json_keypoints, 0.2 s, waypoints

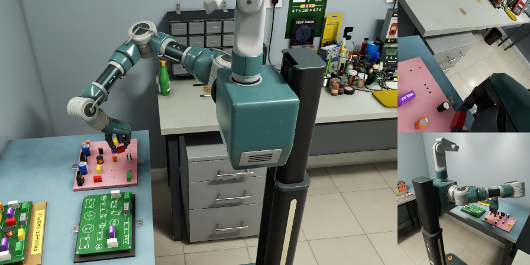R 407 -261 81, 0 0 -100, -91 -42 0, 10, tips 15 28 124, 15 64 126, 7 44 64, -10 41 57, -22 41 51. Base. Camera 296 856 885, -12 -82 -56, -99 14 0
{"arm": {"points": [406.7, -261.0, 200.5, 420.5, -254.9, 80.5, 392.9, -267.7, 80.5], "thumb": [15.1, 28.3, 124.3], "index": [15.4, 63.7, 125.6], "middle": [6.8, 43.7, 63.7], "ring": [-9.8, 41.4, 57.2], "little": [-21.7, 41.2, 51.5]}, "base": [0.0, 0.0, 0.000]}

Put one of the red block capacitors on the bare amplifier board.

{"arm": {"points": [419.2, -191.5, 201.0, 427.0, -184.5, 81.0, 411.4, -196.9, 80.9], "thumb": [17.0, 45.7, 119.4], "index": [18.0, 46.7, 120.3], "middle": [6.8, 44.7, 62.7], "ring": [-9.8, 42.4, 56.2], "little": [-21.7, 42.2, 50.5]}, "base": [-0.2, -0.1, 0.000]}
